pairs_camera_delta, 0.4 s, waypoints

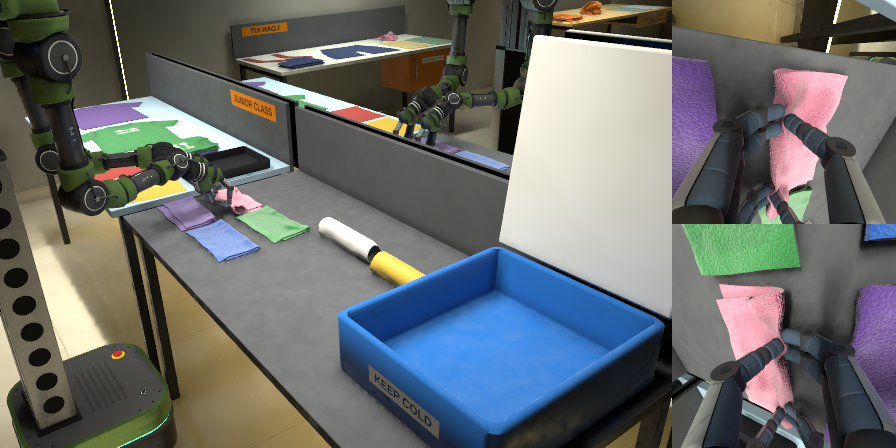R -378 -71 2102, 38 71 60, -72 63 -29, 0, tips 0 -8 144, 12 6 145, -12 6 146. L -446 -117 2206, 38 70 60, 72 -63 29, 0, tips 0 8 146, 12 -8 146, -12 -9 146. Base. Camera 1644, -4 -91 -42

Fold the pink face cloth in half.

R: position x=-7 y=+7 z=-2 rotation rx=-0.1 ry=-0.1 rz=+0.2 thumb thumb_x=+0 thumb_y=+24 thumb_z=-14 index index_x=+0 index_y=-17 index_z=-8 middle middle_x=+0 middle_y=-18 middle_z=-9 | L: position x=-6 y=+8 z=-1 rotation rx=-0.2 ry=-0.2 rz=+0.3 thumb thumb_x=+0 thumb_y=-27 thumb_z=-16 index index_x=+0 index_y=+18 index_z=-10 middle middle_x=+0 middle_y=+20 middle_z=-10 | base forward=+0 left=+0 turn_left=+0.0
